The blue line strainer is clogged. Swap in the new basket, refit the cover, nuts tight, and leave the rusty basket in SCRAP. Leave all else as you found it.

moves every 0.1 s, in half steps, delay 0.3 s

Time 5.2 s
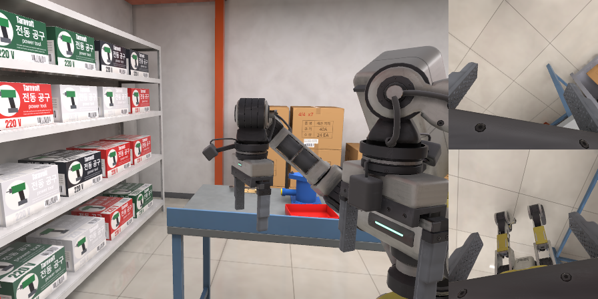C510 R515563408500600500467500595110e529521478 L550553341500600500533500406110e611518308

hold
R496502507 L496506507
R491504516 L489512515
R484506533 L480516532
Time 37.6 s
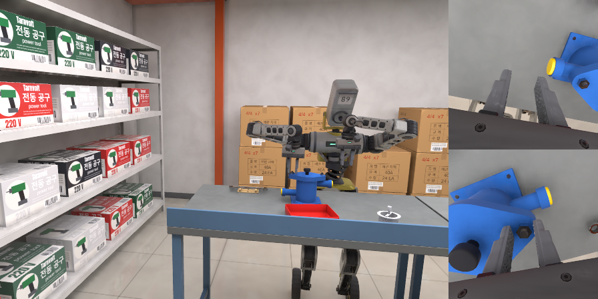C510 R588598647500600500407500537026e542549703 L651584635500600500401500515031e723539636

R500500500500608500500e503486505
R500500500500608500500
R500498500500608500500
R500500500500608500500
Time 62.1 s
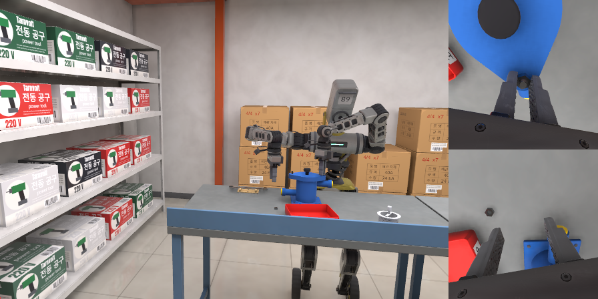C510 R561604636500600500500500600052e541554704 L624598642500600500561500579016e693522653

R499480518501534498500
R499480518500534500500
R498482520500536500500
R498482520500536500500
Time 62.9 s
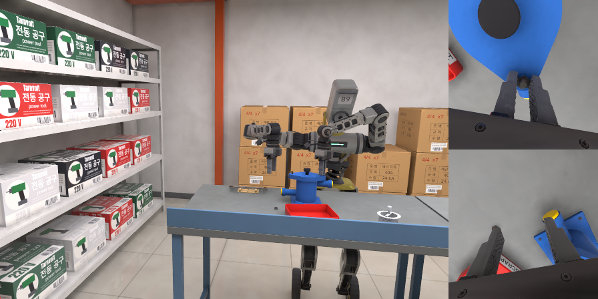C510 R560596644500600499549501587052e539552712 L624598642500600500561500579016e693522652

R499482518500534500500
R499482518500534500500
R499484516500536500500
R498486514501534498500
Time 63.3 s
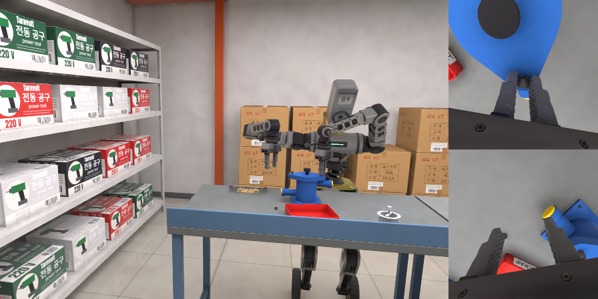C510 R560591649500600499573501568052e538552715 L624598642500600500561500579016e693522652

R500486508501528498500
R499488504500520500500e502492501 L501500498500500500510
R499494502e502492501
R500498500502502501500e502492501
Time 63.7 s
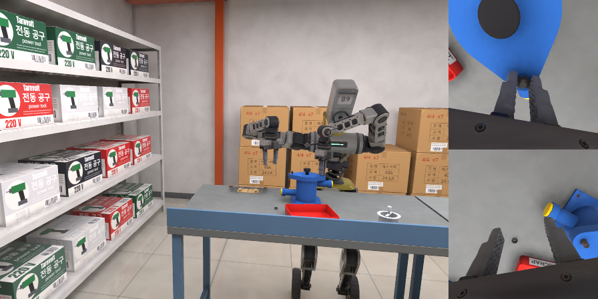C510 R559587652500600500588500547052e538553718 L624598642500600500561500579016e693522652

Re501498498
R500500500500500500500 L499500502
hold
hold
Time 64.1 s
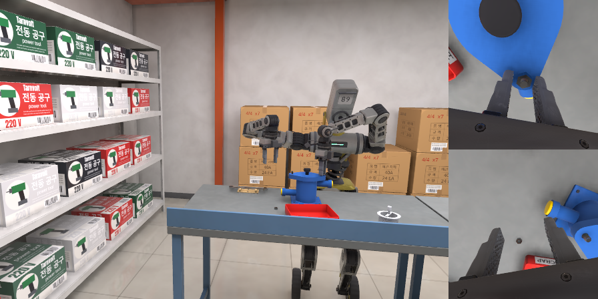C510 R559586652500600500591500541052e538551718 L624598642500600500561500579026e693522652

L500500500498546499500
L500500500498592499500
L500502500500606500500e509526476
L500500500500606500500
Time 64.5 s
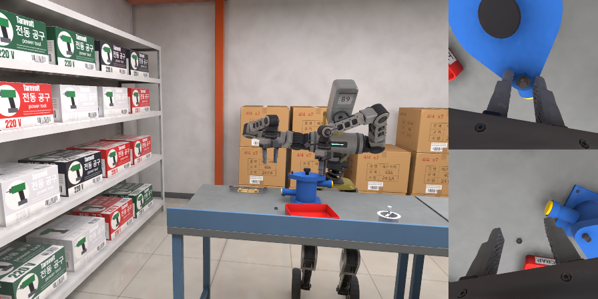C510 R559586652500600500591500541052e538551718 L624598642500600500561500579026e693522652

R500500500 L500500500500606500500
L500500500500608500500e506526481
L500500500500608500500
L500500500500606500500e502522486
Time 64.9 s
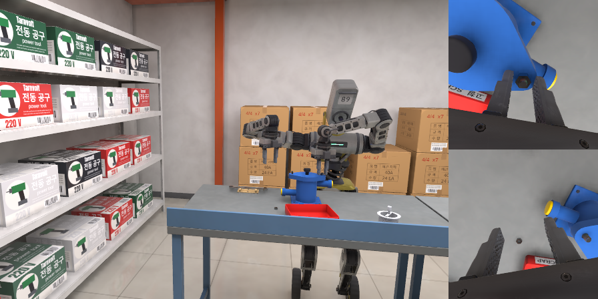C510 R559586653500600500591500541052e538552718 L624598642500600500600500506026e695527647

L500502500500606500500
L500500500500608500500
L500500500500608500500e502522488
L500500500500608500500
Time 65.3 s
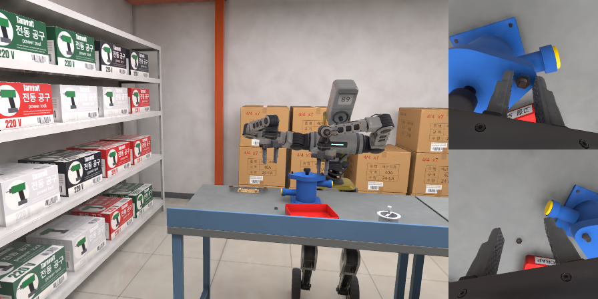C510 R559586652500600500591500541052e538552718 L624598642500600500573500431026e696533643

L500500500498608499500e500518492
L500500500498606499500
L500500500500606500500
L500500500500608500500e500518492
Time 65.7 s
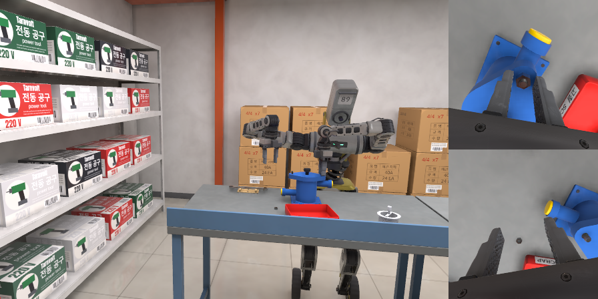C510 R559586652500600500591500541052e538552718 L624598642500600500498500400026e696538640

L500502500500608500500
L499502502500608500500e497516495
L500500500500608500500
L500500500500608500500
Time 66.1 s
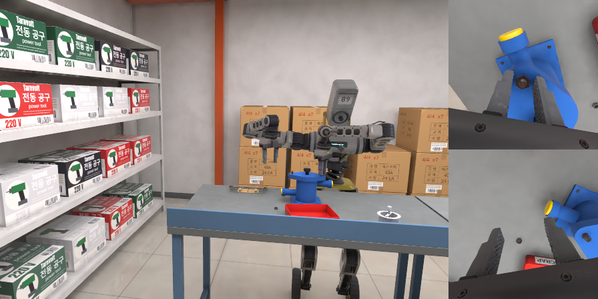C510 R559586652500600500591500541052e538551718 L624598642500600500426500433026e696543638

L500500500500606500500e497512497
L500500500500606500500
L500500500499608502500
L500500500499606502500e501512496
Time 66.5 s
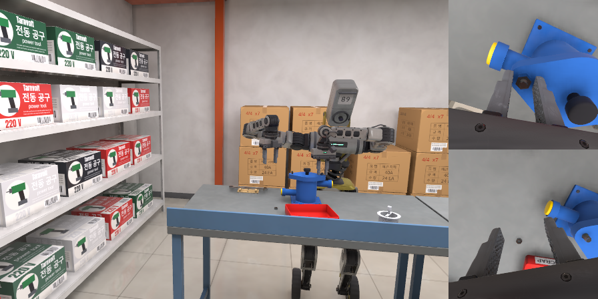C510 R559586652500600500591500541052e538552718 L624598642500600500400500509026e696547637

L500500500500594500500
L500500500500576500500
L500500500500544500500
L500500500500516500500
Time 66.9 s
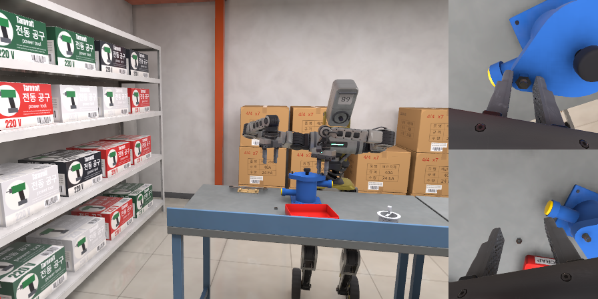C510 R559586652500600500591500541052e538552718 L624598642500600500437500578026e696550636

hold
L500500500500500500474
hold
hold
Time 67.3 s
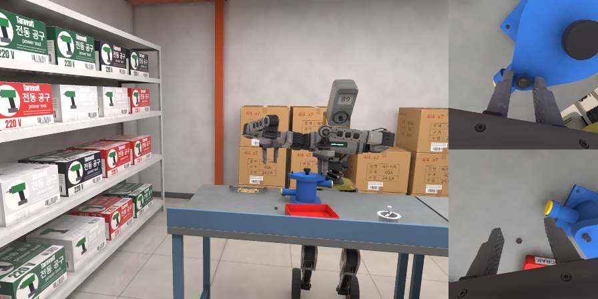C510 R559586652500600500591500541052e538552718 L624598642500600500462500592026e696552636

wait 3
L500500500500454500500e501488502
L500500500500408500500
L500500500500394500500
L500500500500392500500e501484504
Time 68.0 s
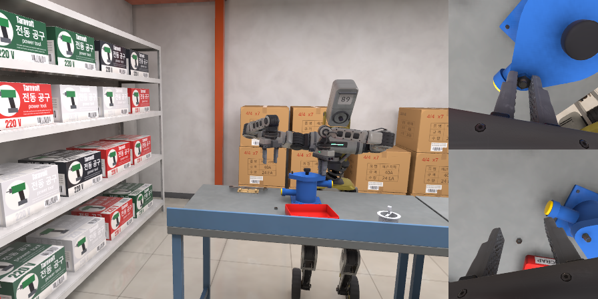C510 R559586652500600500591500541052e538552718 L624598642500600500462500592016e696552636

L500500500500392500500
L500500500501392498500
L500500500501392498500e500480506
L500500500500392500500
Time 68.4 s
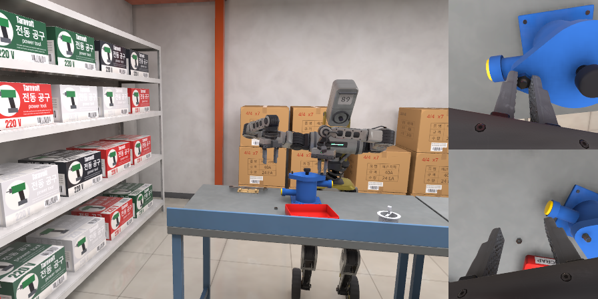C510 R559586652500600500591500541052e538552718 L624598642500600500409500541016e696548636

L500500500500394500500
L500500500500394500500e500482506
L500500500500392500500
L500500500500392500500e500478508
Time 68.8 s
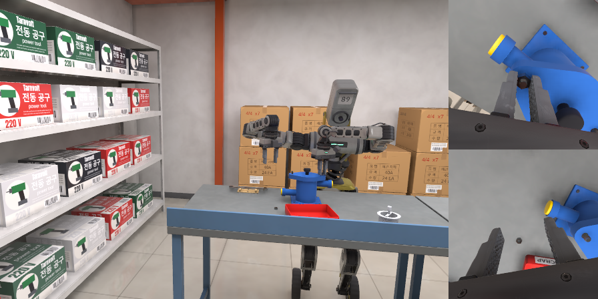C510 R559586652500600500591500541052e538551718 L624598642500600500408500461016e696545637

L500500500500392500500
L500500500500392500500e499478510
L500500500500392500500
L500500500500394500500e498478512
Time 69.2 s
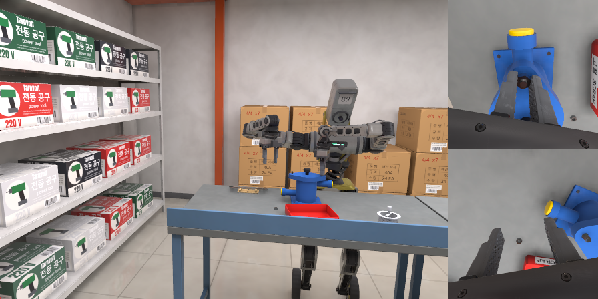C510 R559586652500600500591500541052e538551718 L624598642500600500466500406016e696541639

L500500500502394501500
L500500500502392501500e498476514
L500500500500392500500
L500500500500392500500e495474517
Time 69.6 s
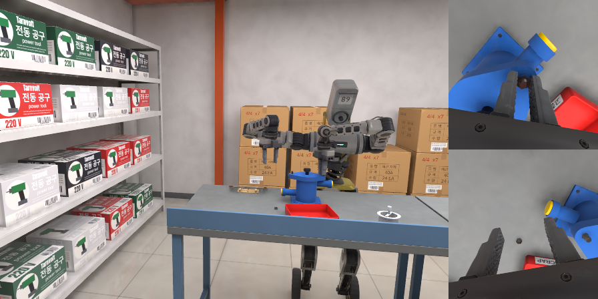C510 R559586652500600500591500541052e538552718 L624598642500600500546500411016e696536641

L500500500500392500500
L500500500500394500500e492474520
L500500500500394500500
L500500500500394500500e491474522
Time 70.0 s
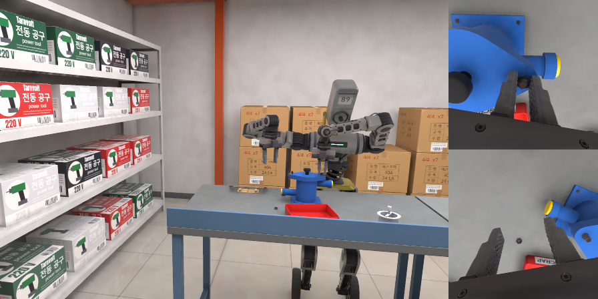C510 R559586652500600500591500541052e538552718 L624598642500600500596500474016e696530645

L500500500500406500500
L500500500500424500510
L500500500500454500500
hold
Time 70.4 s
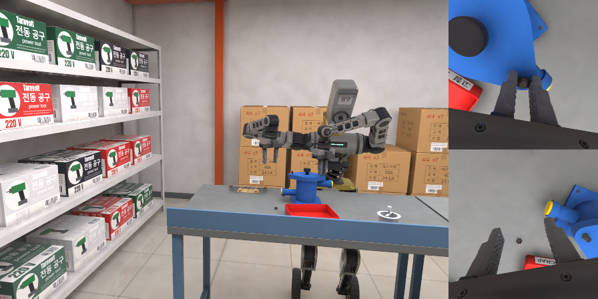C510 R559586652500600500591500541052e538551718 L624598642500600500585500552016e694525649

hold
L500500500500508500500e498498501
L500500500500546500500e502508492
L500500500500588500500
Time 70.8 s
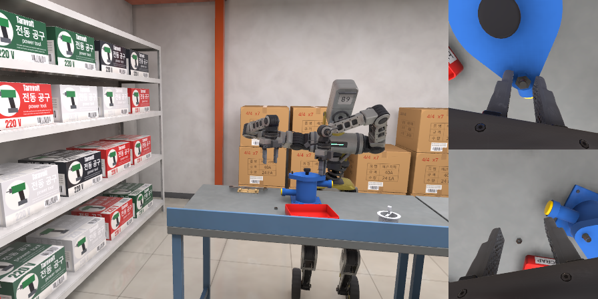C510 R559586652500600500591500541052e538551718 L624598642500600499560500580026e693523651

L501500498500604500500e509526476
L501500498500606500500
L500500500500608500500e506526479
L500500500500608500500
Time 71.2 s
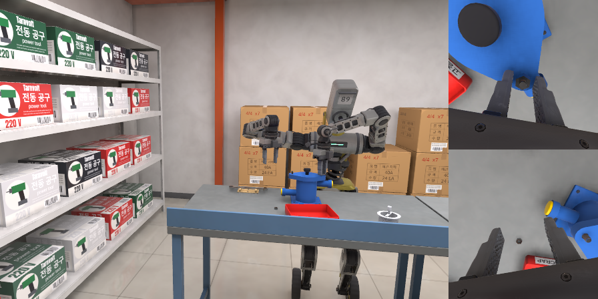C510 R559586652500600500591500541052e538552718 L624598642500600500584500554026e694525649

L500500500500608500500e503524484
L500500500500606500500
L500500500500606500500
L500500500500608500500e502522488
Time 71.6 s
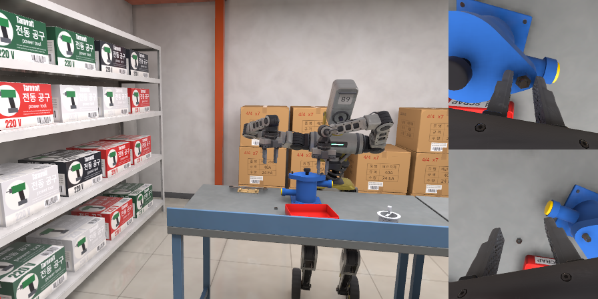C510 R559586652500600500591500541052e538551718 L624598642500600500597500475026e696531644

L500500500500608500500
L500500500498608499500
L500502500500606500500e501520490
L500500500500606500500
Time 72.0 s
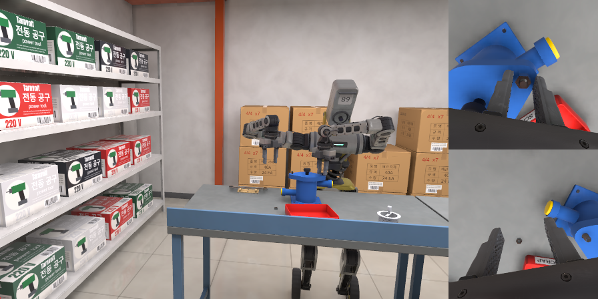C510 R559586652500600500591500541052e538552718 L624598642500600501548501412026e696536641

L500500500499608502500e500518492
L500502500500608500500
L500500500500608500500
L499500502500608500500e499514496
